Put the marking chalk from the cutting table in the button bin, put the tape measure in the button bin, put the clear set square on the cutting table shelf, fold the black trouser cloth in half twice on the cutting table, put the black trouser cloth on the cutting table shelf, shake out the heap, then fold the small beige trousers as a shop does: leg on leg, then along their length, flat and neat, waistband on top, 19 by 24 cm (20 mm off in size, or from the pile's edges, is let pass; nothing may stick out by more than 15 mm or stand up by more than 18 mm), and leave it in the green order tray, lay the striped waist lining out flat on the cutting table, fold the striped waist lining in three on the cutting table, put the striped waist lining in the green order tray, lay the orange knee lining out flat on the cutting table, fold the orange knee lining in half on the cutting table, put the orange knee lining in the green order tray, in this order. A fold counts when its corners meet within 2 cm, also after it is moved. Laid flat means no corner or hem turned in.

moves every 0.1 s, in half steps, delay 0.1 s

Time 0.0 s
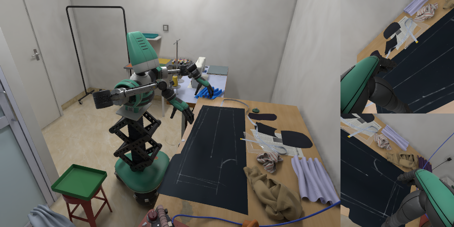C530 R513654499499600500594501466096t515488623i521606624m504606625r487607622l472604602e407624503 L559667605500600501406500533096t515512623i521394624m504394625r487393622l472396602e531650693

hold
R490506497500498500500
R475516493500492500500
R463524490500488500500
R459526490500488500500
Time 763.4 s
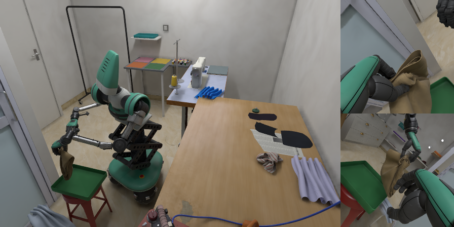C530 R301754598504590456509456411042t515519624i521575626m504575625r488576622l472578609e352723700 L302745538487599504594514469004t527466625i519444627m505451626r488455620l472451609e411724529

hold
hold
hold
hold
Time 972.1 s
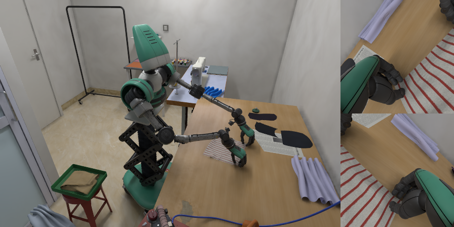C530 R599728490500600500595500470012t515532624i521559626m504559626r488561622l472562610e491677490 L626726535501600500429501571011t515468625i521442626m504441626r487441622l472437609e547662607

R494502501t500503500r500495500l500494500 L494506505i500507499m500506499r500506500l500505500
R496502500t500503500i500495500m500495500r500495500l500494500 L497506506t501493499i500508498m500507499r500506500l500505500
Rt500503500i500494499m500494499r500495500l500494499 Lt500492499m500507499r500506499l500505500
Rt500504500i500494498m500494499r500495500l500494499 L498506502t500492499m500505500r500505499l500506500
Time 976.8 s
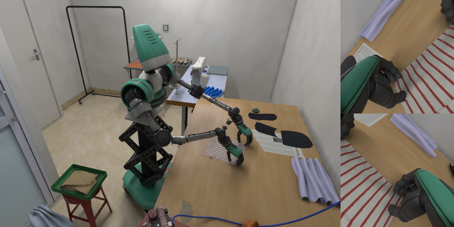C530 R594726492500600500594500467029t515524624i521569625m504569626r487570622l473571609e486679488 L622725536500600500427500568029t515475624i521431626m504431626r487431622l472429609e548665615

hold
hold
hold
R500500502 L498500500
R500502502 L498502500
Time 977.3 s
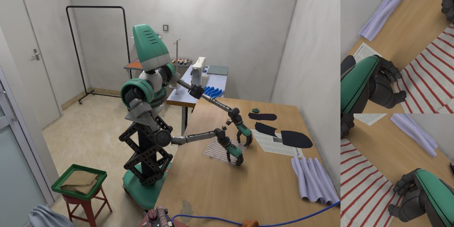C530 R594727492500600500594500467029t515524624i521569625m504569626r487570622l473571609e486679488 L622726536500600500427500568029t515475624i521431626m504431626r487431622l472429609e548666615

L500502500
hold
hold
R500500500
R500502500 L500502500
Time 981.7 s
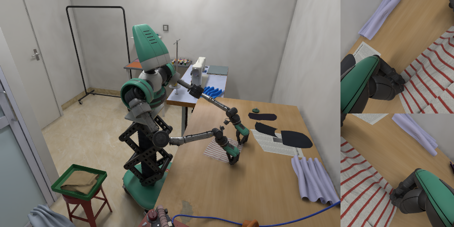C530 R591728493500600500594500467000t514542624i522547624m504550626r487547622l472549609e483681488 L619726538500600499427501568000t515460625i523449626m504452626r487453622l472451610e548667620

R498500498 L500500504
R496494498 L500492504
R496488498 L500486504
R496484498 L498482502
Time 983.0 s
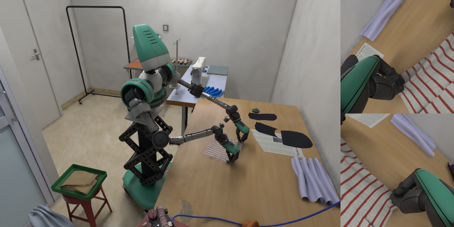C530 R590723494500600500594500467000t514543624i522547625m505550626r487547622l472549609e483680485 L618722539500600500427500568000t515460625i523449626m505450627r487453622l472451610e549666623

R494484505 L494484503
R496490502 L496490502
hold
hold
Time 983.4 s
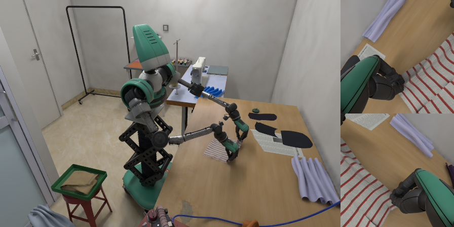C530 R589720494500600500594500466000t514543624i522547625m505550626r487547622l472549609e482679485 L617719540500600500427500568000t515460625i523449626m505450627r487453622l472451610e549666625

hold
hold
R492494505499500494500 L494494505498500496500
R485488510497500490500 L487490507493500493500
R475480513495500486500 L477484514489500489500
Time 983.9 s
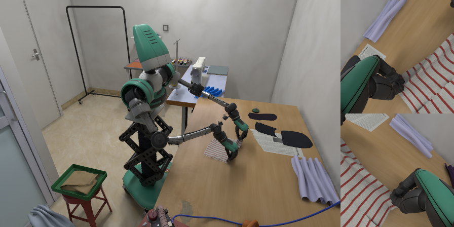C530 R588720495502600499594498467000t514543624i522547625m505550626r487547622l472549609e481680484 L617718540502600499427502568000t515460625i523449626m505450627r487453622l472451610e549666626

R467476516494500483500 L470480519486500485500
R464480520494500479500 L466482520486500483500
R462484522492500479500 L464488520486500485500
R462486520492500479500 L466492520484500486500t504470486
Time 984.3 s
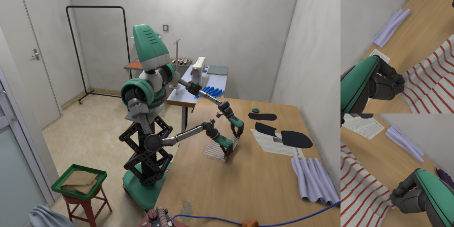C530 R582715499516599495593483467000t514542624i522547625m505550626r487547622l472549609e472682481 L611714544513599489428517567000t515460625i523449626m505450627r487453622l472451610e547671639

R462490520494500481500 L466494522484500484500e476516559
R462496522494500481500e453510491 L464498522484500484500
R462500522494500479500e451508495 L462502522484500486500
R460506522492500479500e450510499 L464504522486500485500
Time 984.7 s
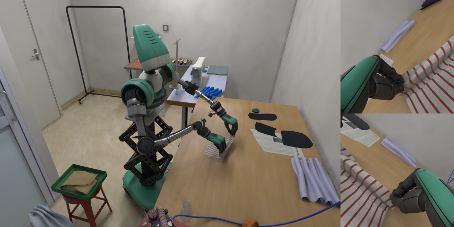C530 R574713503531595489589468468000t514543624i522547625m505550626r487547622l472549609e462685479 L604713548524594478431533564000t515460625i523449626m505450627r487453622l472451610e542675651

R460508520492500481500 L466506520486500485500
R468508517494500485500 L472506517489500487500
R477504512497502488500 L479504512491500491500
R489504507 L488504505
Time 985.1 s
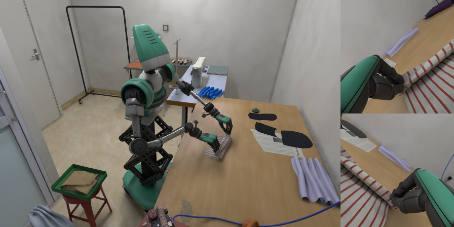C530 R567714507543589485584454470000t514543624i522547625m505550626r487547622l472549609e451687480 L597714552534589469434545560000t515460625i523449626m505450627r487453622l472451610e534679659

R496502502
L500500500
hold
hold
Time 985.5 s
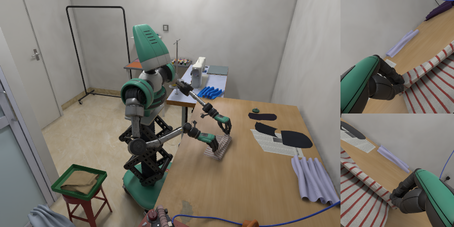C530 R566715508544588484583453470000t514543624i522547625m505550626r487547622l472549609e450688480 L597715552534588468435547560000t515460625i523449626m505450627r487453622l472451610e532681661

hold
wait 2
R496502502498500496500 L496502502498500496500
R488506505497500490500 L488504505493500493500
R481508510495500486500 L481508510489500489500
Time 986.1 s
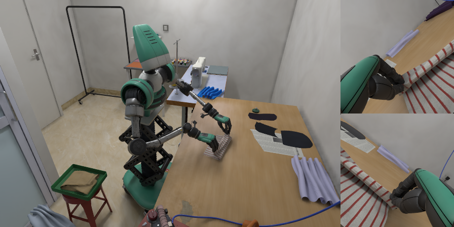C530 R566715508545588484583452470000t514543624i522547625m505550626r487547622l472549609e449688481 L596715552535588468435548560000t515460625i523449626m505450627r487453622l472451610e531681661

R475510513494500483500 L477510510486500485500
R475512515494500481500 L475512511486500483500
R475514515494500481500 L477512512486500483500
R475516513492500481500 L479512512486500485500
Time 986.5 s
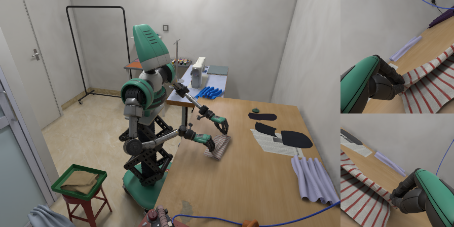C530 R562717510555581480576442472000t514543624i522547625m505550626r487547622l472549609e442690483 L592716554543581460441559555000t515460625i523449626m505450627r487453622l472451610e522687664

R477518512492500481500 L481514510486500485500
R477518512494500481500e475506513 L481514510486500483500
R479516512494500481500e481504510 L483514510486500483500
R483514508494500485500 L485512510489498487500
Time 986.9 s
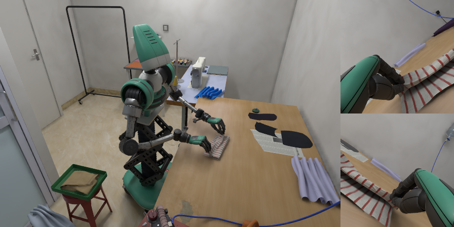C530 R557720513566571477567430476000t514543624i522547625m505550626r487547622l472549609e436692486 L588719556552571452448570549000t515460625i522449626m505451627r487453622l472451610e506696663

R489510507495500488500 L489510507493498491500
R494506503497500494500 L494506505
L500502502498500498500
R500500500
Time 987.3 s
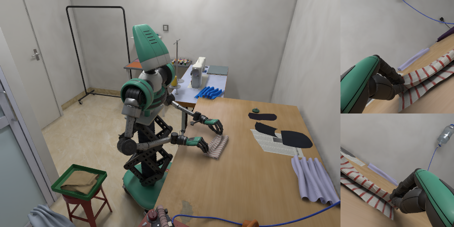C530 R555722514572565474561424478000t514543624i522547625m505550626r487547622l472549609e434693488 L586721557556564448453576544000t515460625i522449626m505451627r487453622l472451610e492701656

hold
hold
R496500502 L500500498
R492502505 L502502498
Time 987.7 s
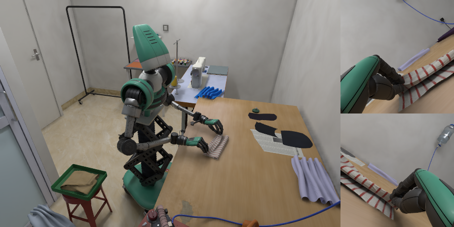C530 R555722514572565474561424478000t514543624i522547625m505550626r487547622l472549609e434692488 L586721558557564448453577544000t515460625i522449626m505451627r487453622l472451610e491702655

R490504505
R492502505 L502502500
R494502503
hold
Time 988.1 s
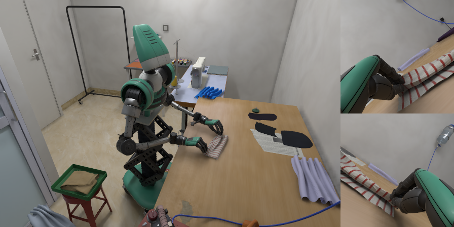C530 R553723515572565474561424478000t514543624i522547625m505550626r487547622l472549609e433692488 L587721557557564448453577544000t515460625i522449626m505451627r487453622l472451610e491702655

R500500500 L500500500
hold
hold
hold
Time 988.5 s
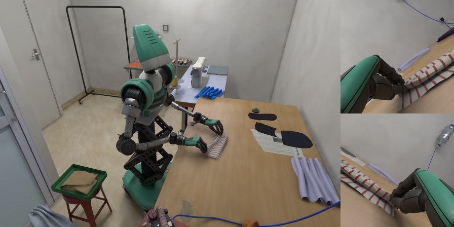C530 R553723515572565474561424478000t514543624i522547625m505550626r487547622l472549609e432692488 L587721557557564448453577544000t515460625i522449626m505451627r487453622l472451610e491702655

Lt504471486
Rt503516493i498494497m499497497r500505500l499505501 Lt503481491i498510495m499503496r500495500l499495500
R498498500t502498498i500506500m499508499r500510500l500510501 Lt501499497i499494500m498491499r500490500l499486501
Rt501487500i499514500m499514499r499520502l500518501 Lt500510500i499492499m499491498r500480502l499484501
Rt501484501i500513501m500513499r500514501l501513500 Lt501513501i499486500m500487500r500486501l501489500
Rt500488502i499512501m500509501r500508499l501507499 Lt500513502i499488500m500490500r500492499l501495499
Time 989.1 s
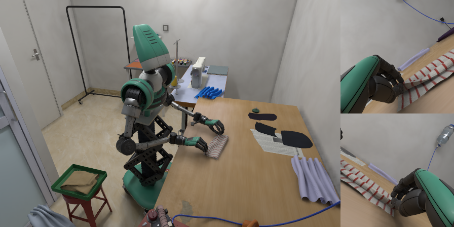C530 R553723515572565474561424478000t515540623i522553625m504556625r487557622l472559610e432692488 L587721557557564448453577544001t515460623i522445625m504444625r487443622l471439611e491702655

Rt500495501r501502498l501502499 Lt500505500i499493500m500494500r500498498l501497499
Lt500501500i500499500
Rl500501500 Li500501500
L498498502
R498498502
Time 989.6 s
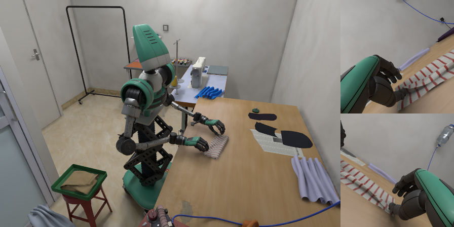C530 R553723515572565474561424478022t515528624i521565626m504565626r488565621l473567609e432692488 L587721557557564448453577544022t515472624i521435625m504435625r487435621l472433609e491702655

L498496502
R498496502
R498498500 L498498500
L498498500
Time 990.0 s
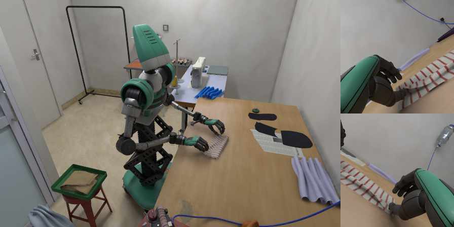C530 R553722516572565474561424478022t515528624i521565626m504565626r488566621l473567609e432692488 L586721558557564448453577544021t515472624i521435625m504435625r487435621l472433609e491702655

hold
R500498500
hold
hold
R496490500502500504500 L498488502502500504500
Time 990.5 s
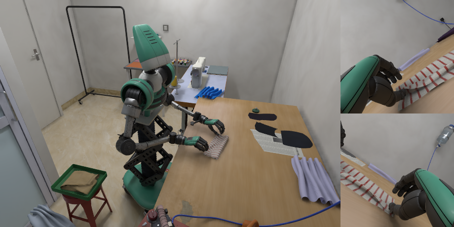C530 R552722516572565474561424478022t515528624i521565626m504565626r488566621l473567609e432692488 L586721558557564448453577544021t515472624i521435625m504435625r487435621l472433609e491702656

R490482503503500510500 L494480505507500507500e561466560
R488478503503500512500 L493478507509500509500e571458565
R490478503503500512500 L493480509509500509500
R490478503505500512500 L493480507509500511500
